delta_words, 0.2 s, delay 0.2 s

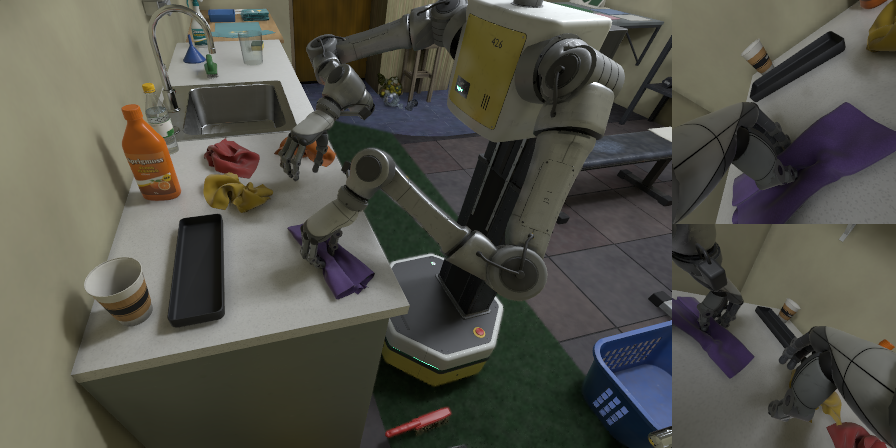R -63 483 751, -14 98 -15, -70 -21 -69, 60, tips 12 13 134, 25 89 136, 6 89 135, -12 89 131. L -19 570 543, 0 100 0, 87 0 48, 20, tips 14 -26 135, 25 -62 137, 7 -62 135, -12 -61 132. Base. Camera 1505, 2 66 75, 100 -3 0

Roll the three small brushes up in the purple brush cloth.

R right 0 close 1t500501500i500500500m500500500r500499500 L right 3 up 20 away 2 tipaway 0 close 15t502481495i498511496m500503498r500503499 B500500500
